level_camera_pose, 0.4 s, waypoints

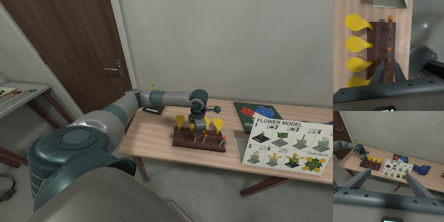R 466 36 -78, 4 62 78, 100 -2 -4, 128. L 180 549 373, 17 99 1, 3 0 -100, 28. Base. Head 39 44. Camera 1515, 0 70 72, 100 0 0
R617509230504562578600498496128 L545637343517599501503500400028 B500500500 E500500

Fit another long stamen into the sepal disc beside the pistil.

L545638343517599501503500400028
